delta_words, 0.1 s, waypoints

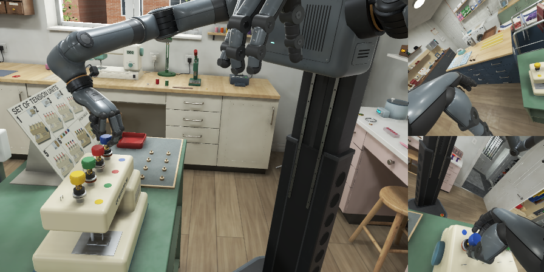R -241 349 757, -1 100 0, 89 1 -46, 31, tips 17 24 124, 26 72 124, 6 71 125, -13 42 57. L 82 56 393, 0 100 0, 78 0 62, 96, tips 17 13 122, 29 -106 123, 6 -107 125, -18 -107 121. Camera 597, 2 40 92, 100 -6 0

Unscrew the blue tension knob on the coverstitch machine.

R right 1 up 2 cw 27 open 5t500496500i500501500m500501500r500500506 L up 1 away 1 tipaway 0
